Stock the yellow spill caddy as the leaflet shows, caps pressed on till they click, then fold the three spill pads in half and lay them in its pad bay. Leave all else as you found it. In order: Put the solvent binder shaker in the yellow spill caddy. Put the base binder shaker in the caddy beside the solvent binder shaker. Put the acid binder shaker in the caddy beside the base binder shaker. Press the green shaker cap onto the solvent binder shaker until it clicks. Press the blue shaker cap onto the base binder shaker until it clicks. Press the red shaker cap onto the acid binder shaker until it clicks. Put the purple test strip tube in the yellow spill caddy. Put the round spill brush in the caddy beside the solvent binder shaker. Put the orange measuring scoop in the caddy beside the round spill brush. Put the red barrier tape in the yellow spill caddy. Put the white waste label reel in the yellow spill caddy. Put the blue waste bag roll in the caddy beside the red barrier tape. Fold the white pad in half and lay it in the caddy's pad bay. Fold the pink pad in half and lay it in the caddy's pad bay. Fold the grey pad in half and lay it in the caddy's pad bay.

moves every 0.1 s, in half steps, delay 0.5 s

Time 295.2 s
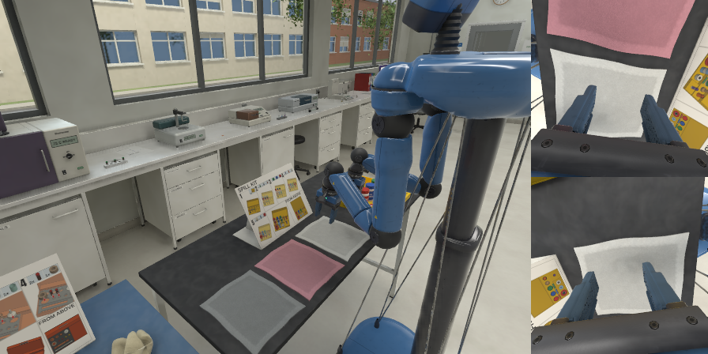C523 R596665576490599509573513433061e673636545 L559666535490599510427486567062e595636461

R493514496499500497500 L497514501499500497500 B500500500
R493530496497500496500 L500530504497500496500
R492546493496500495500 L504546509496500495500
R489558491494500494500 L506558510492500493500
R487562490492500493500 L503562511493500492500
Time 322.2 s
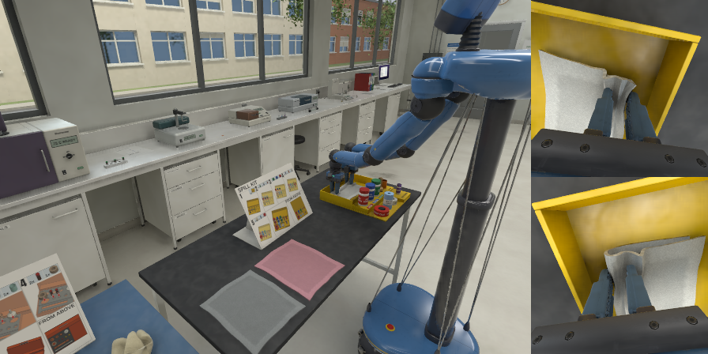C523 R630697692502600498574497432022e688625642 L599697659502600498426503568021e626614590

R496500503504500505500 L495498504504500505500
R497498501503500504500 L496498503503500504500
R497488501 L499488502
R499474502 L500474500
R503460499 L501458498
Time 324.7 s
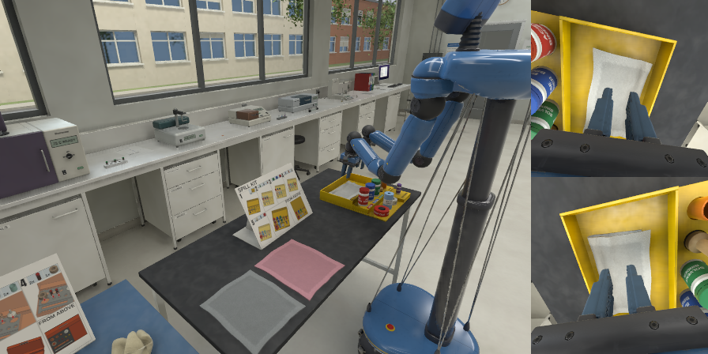C523 R641666682490599510573514433022e704634628 L611666649489599510427486567021e639629569

hold
hold
B500501500
B500505500
B500511500
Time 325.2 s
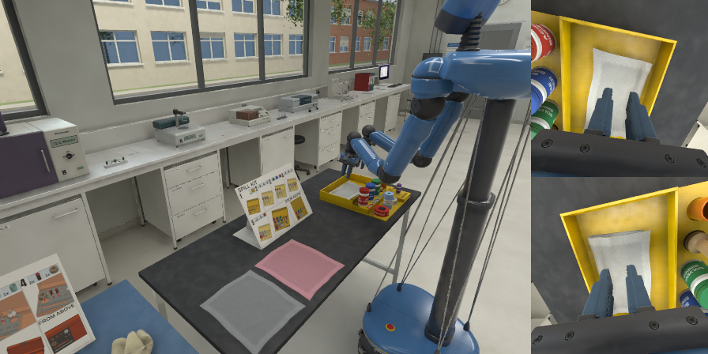C523 R641665682490599510573514433022e704634628 L611666649489599510427486567021e638629569

B500517500
B500522500
B500528500
B500533500
B500537500
B500541500
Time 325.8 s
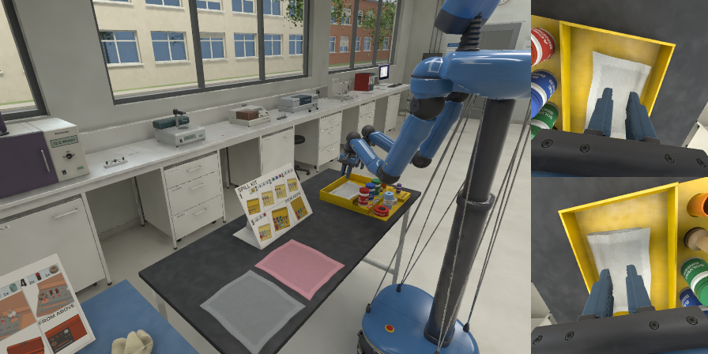C523 R640666680490599509573514433022e703634626 L609666647489599509427486567021e637629568

B500545500
B500550500
B499553500
B499556500
B500559500
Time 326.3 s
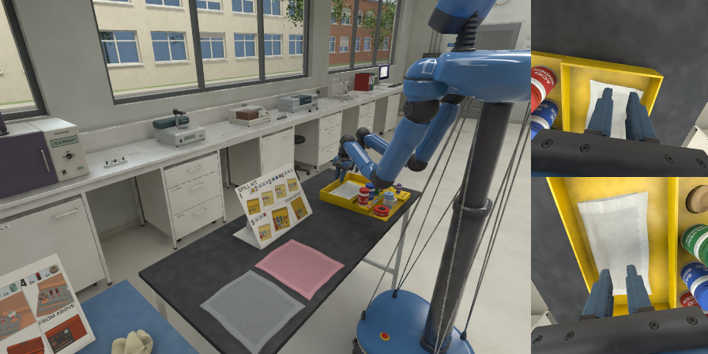C523 R627666667490599509573514433022e692634614 L597666634489599510427486567021e626629556

B500561500
B500562500
B500564500
B500565500
B500564500
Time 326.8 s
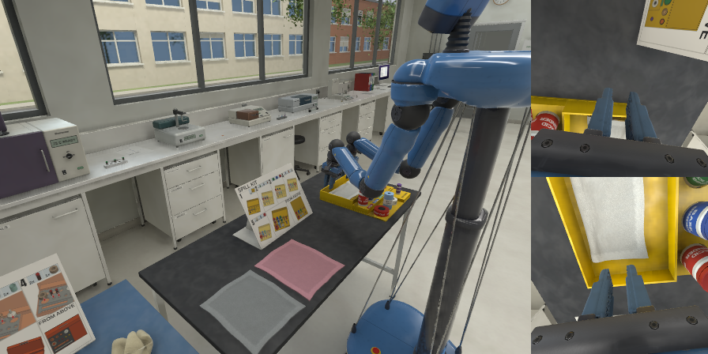C523 R608665645490599509573514433022e673634594 L577666612489599510427486567021e607629535

B500564500
B499563500
B499562500
B500560500
B500559500
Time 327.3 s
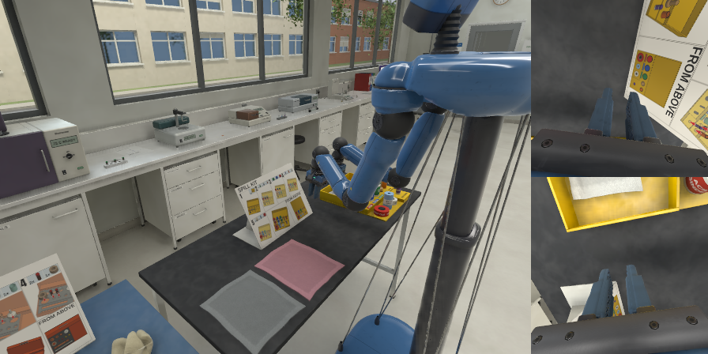C523 R583666619490599509573514433022e649634568 L553666586489599510427486567021e583629509

B500556500
B500552500
B500548500
B500545500
B500541500
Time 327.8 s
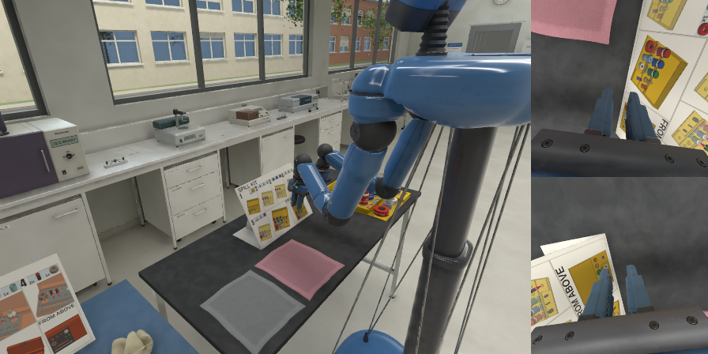C523 R560665594490599510573514433022e626634542 L530666561489599510427486567021e560629484

B500536500
B500531500
B500527500
B500521500
B500516500
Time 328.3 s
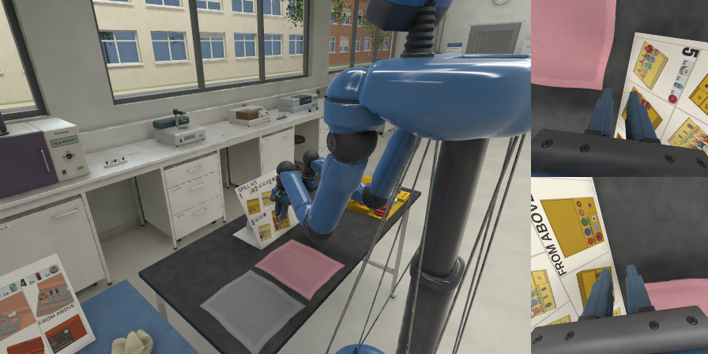C523 R541665573490599510573514433022e606634521 L511666540490599510427486567021e540629463

B500510500
hold
hold
hold
hold
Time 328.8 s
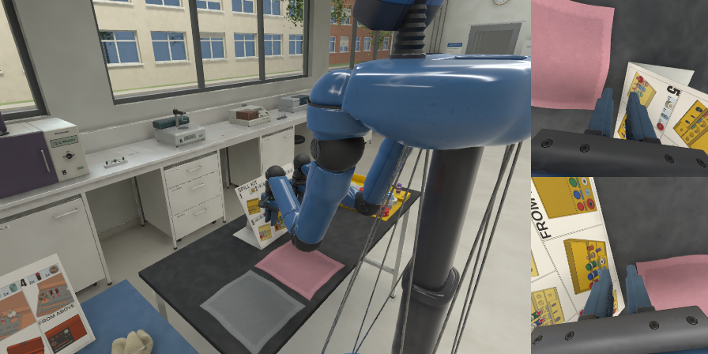C523 R531665562491599510573514433022e595634509 L500666529490599510427486567021e529629451

hold
hold
R504506484498500499540 L504508484498500499540
R513516468 L513516468
R520528452497500496500 L520526452497500496500
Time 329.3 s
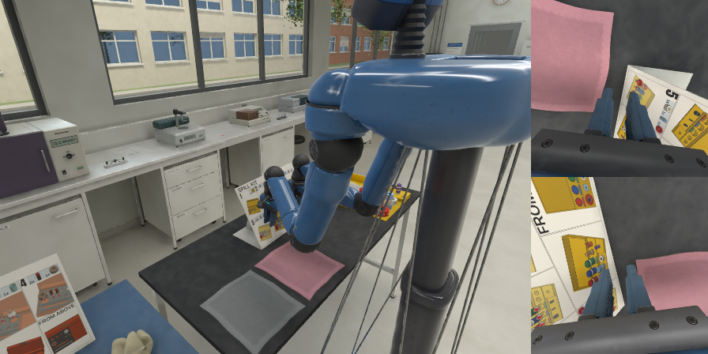C523 R530666562490599509573514433022e593634507 L500666529489599510427486567021e527629449

R525534439496500495500 L525534439496500495500
R528536433496500495500 L526538432496500495500
R527536431496500495500 L526536432497500494500
R526538432496500495500 L526538432497500494500
R525538434496500495500 L525538434494500494500
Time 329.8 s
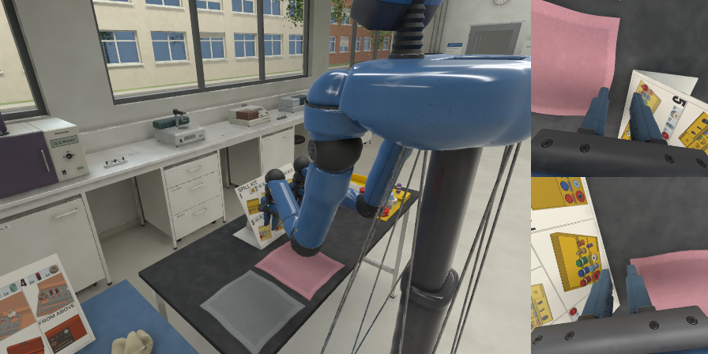C523 R532668557491599508573512433030e595635505 L501668524490599509427487567038e528630446

R525536434495500497500 L525538434494500494500
R527538435495500497500 L526538434496500495500
R526540437494500494500 L525540439496500495500
R523544442494500494500 L522542444496500495500
R515554460 L515554460
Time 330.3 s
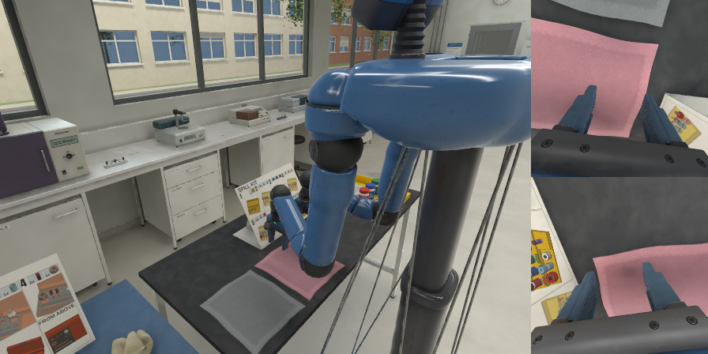C523 R539679538496600505573506432062e607637495 L508679505495600505427493568061e533635429

R507562479 L507564479498500499500
R502556492 L504556493
R501542498 L500542500
R500522500 L500522500
hold
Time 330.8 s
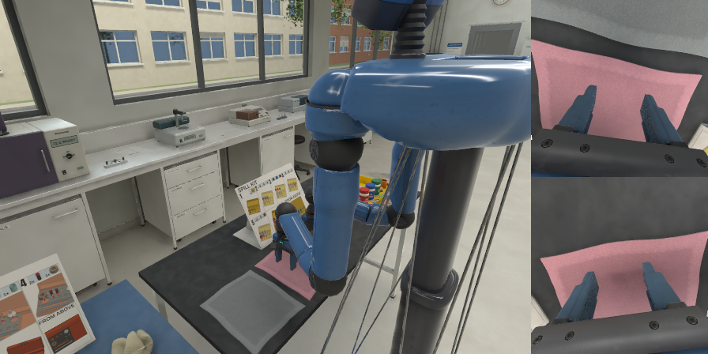C523 R546690521500600500574500432062e618636489 L515690489500600501426499568061e538637413

hold
hold
R500500500 L500500500
R500502500 L499502502
L499506502
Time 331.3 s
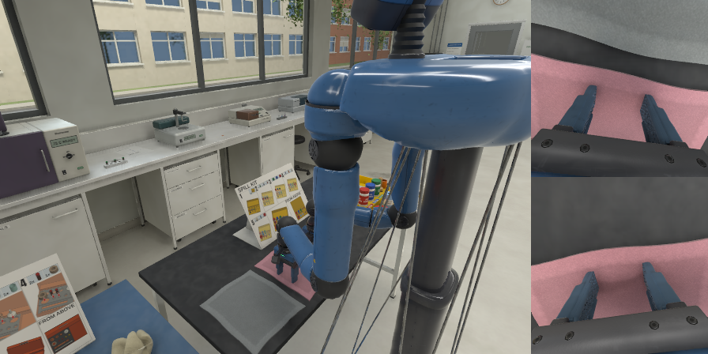C523 R546702520500600500573500432062e620636489 L516702487500600500426500568061e539637410

R500502500 L500506500
R500504500 L500506500
hold
hold
R500504500
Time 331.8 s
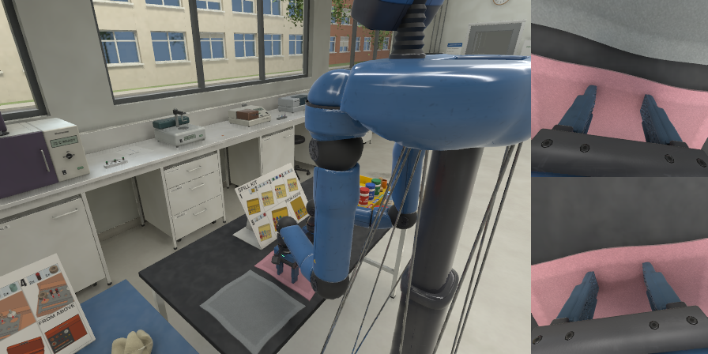C523 R546702520500600500574500432062e620636489 L516702487500600500426500568061e539637410

hold
hold
R500502500500500500497 L499506502500500500497
R500504500
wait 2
R499504502500500500497 L500506500500500500497
hold
R499504502500500500497 L500506500500500500497
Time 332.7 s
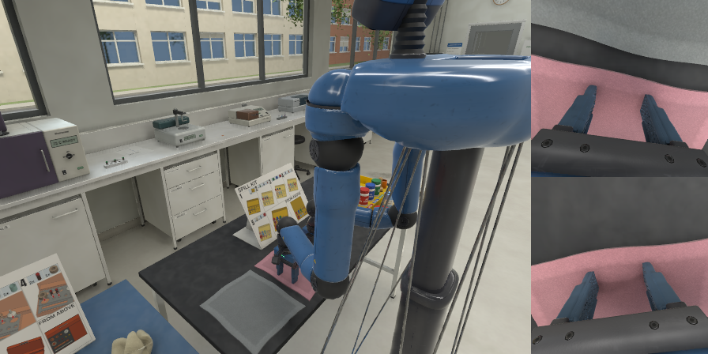C523 R546702520500600500573500432061e620636489 L516702487500600500426500568062e538637411

hold
R500504500500500500497 L500506500500500500497
hold
R499504502500500500497 L500506500500500500497
hold
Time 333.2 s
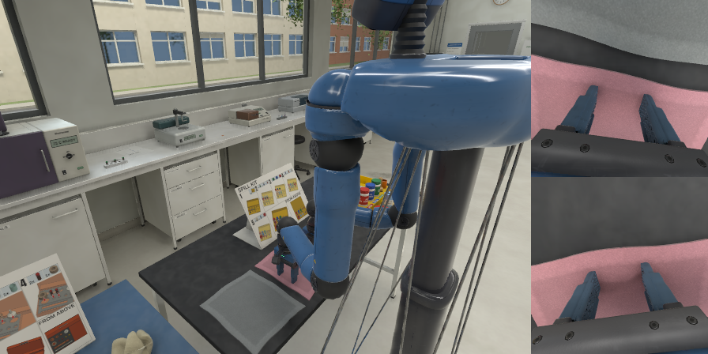C523 R546702520500600500574500432055e620636489 L516702487500600500426500568057e538637411

R499506502500500500497 L500508500500500500497
hold
R500504500500500500497 L499506502
L499506502500500500497
R499504502500500500497
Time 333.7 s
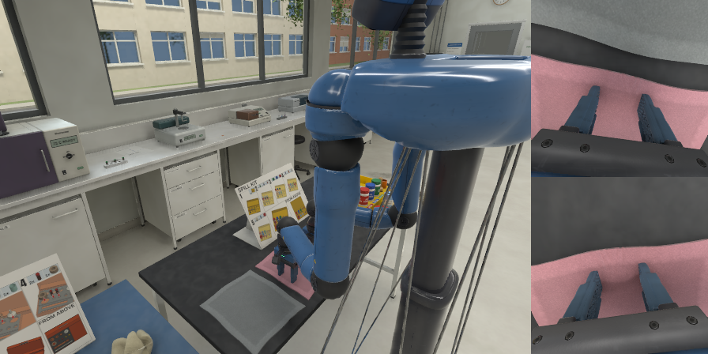C523 R546702520500600500574500432051e620636489 L516702487500600500426500568053e538637411

L500506500501500498497
R499504502500500500497
L500508500500500500497
R500506500500500500497
hold
